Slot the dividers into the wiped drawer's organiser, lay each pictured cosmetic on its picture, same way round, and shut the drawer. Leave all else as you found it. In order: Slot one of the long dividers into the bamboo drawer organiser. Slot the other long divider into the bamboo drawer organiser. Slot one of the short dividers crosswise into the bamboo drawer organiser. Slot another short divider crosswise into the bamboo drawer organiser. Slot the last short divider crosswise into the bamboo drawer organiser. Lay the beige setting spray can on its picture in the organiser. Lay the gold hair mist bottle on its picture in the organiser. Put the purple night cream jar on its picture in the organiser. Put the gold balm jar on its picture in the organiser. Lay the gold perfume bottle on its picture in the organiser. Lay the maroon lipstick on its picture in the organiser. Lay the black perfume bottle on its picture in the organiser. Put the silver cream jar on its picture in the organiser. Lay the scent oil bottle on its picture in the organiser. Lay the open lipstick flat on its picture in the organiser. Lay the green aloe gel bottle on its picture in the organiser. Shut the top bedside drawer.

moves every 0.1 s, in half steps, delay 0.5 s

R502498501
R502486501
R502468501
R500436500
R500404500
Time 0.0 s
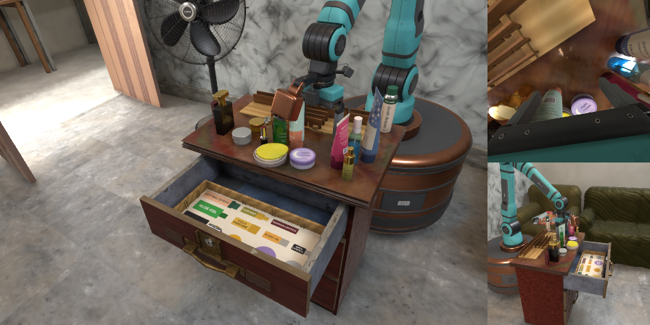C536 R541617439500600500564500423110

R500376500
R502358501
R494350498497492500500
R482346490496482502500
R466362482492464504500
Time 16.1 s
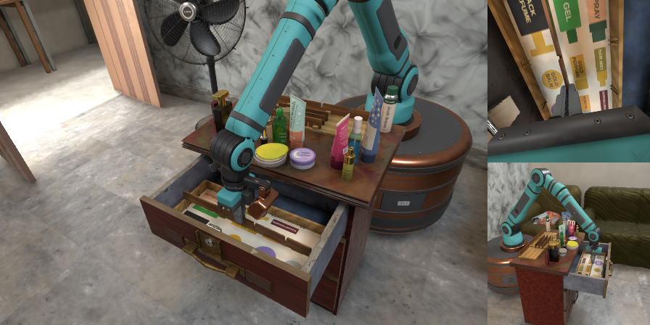C536 R482661397499600501555500583003

R499516503
R501518502
R501516502
R501516502
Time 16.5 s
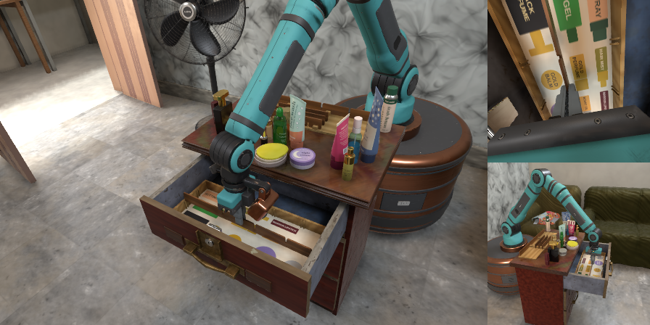C536 R482662397500600501555500583003

R501516502
R501518502
R501518502
R501518502
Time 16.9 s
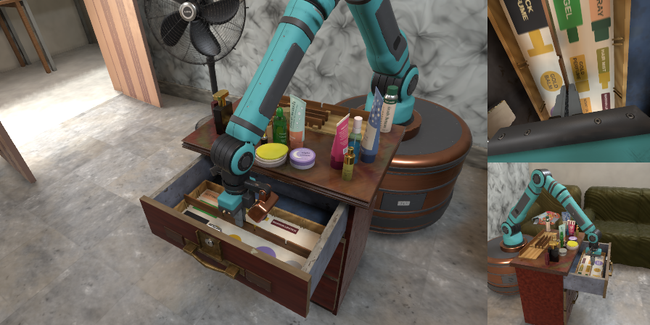C536 R482664397499600500555501583003

R501516502
R500514500
R499508498
R497504495
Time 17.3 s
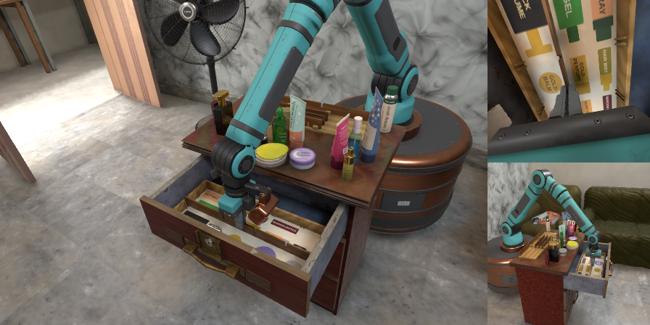C536 R482666397499600500555501583003

R494502492
R492502491
hold
hold
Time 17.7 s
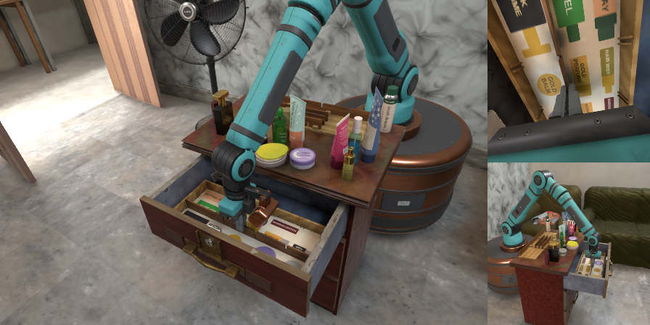C536 R482669397500600500555501583003

R499502498
hold
hold
R499500498
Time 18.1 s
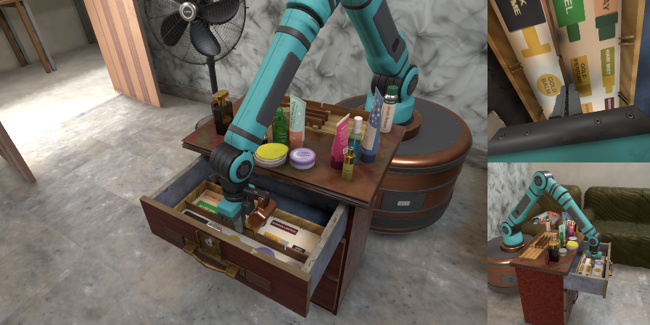C536 R482669396501600499555500583003

R499500498500500500511
hold
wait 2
R501492502
R501478502
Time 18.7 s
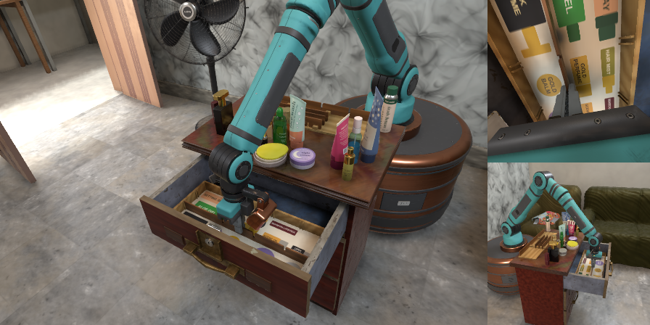C536 R481669396501600500555500583003

R501462502
R500452500
R501454502
R500468500
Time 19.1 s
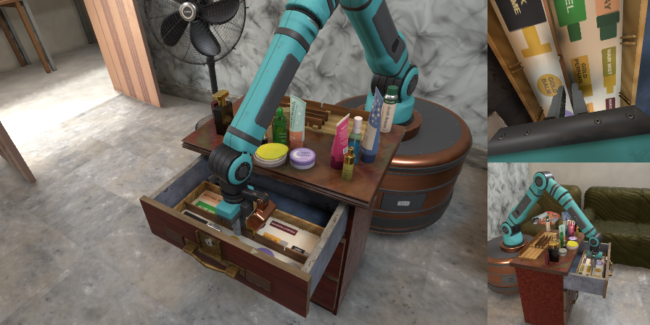C536 R481670395501600500555500583014

hold
hold
hold
R504480509
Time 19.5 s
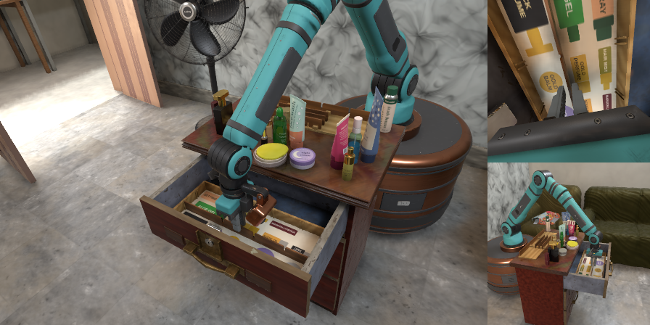C536 R481665396501600500555500583014

R506460520
R511426538
R515396552
R518370567
R521356575499500498500
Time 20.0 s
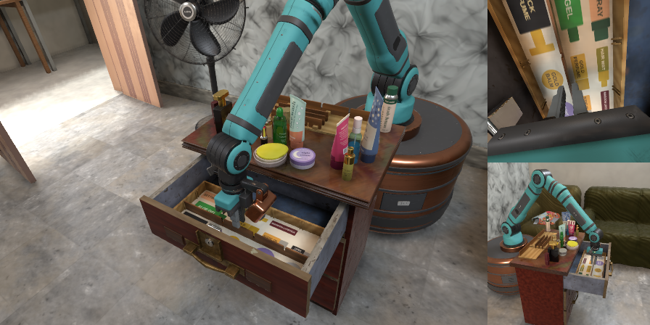C536 R481662395501600500555500583014

R525350584
R531352590499500498504
R538358597499500498500
R545366604499500498505
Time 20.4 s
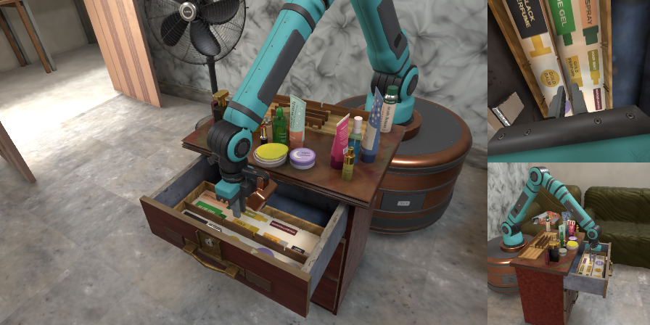C536 R482656399501600500555500583014

R554376613
R561388621501500497505
R568400628
R575414632501500497507
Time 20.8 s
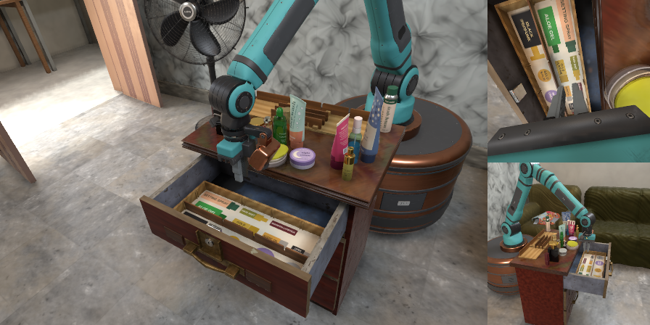C536 R486631412501600499555501583018

R581430638
R588444641502500499509
R590460644
R596472645502500499507
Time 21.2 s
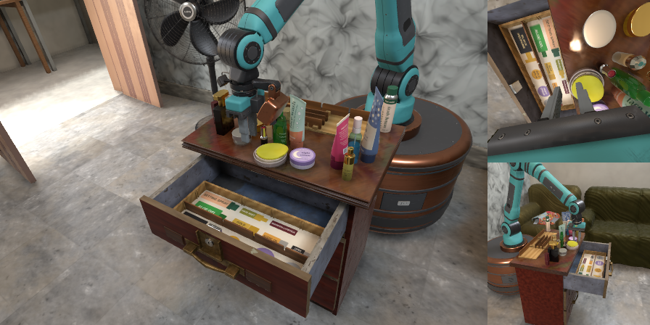C536 R493611429502600498555501583028

R599482646499500498500
R603488643498500497504
R607488638496498493500
R609484629495498489500
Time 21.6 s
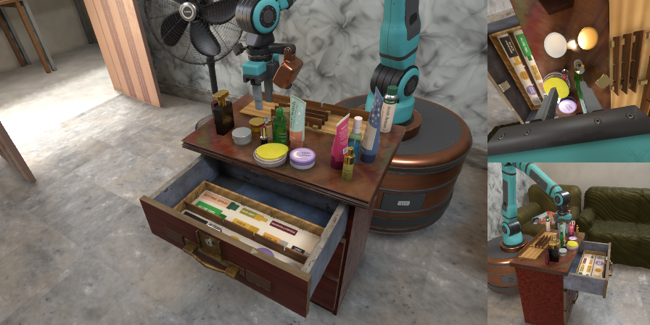C536 R505599450503600497555501583044

R601482611493500486500
R589482590492500484500
R568484565493500485500
R547488543495500489500
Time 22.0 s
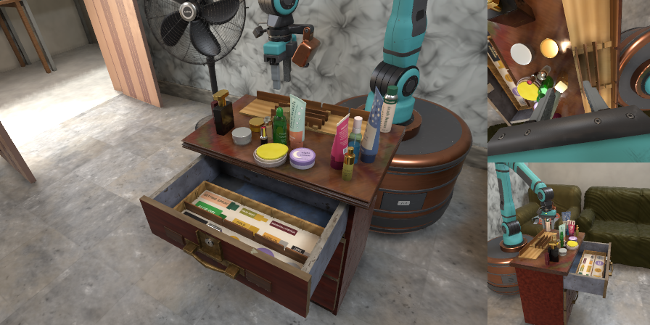C536 R520595473503600497555501584055

R530492524
hold
hold
hold
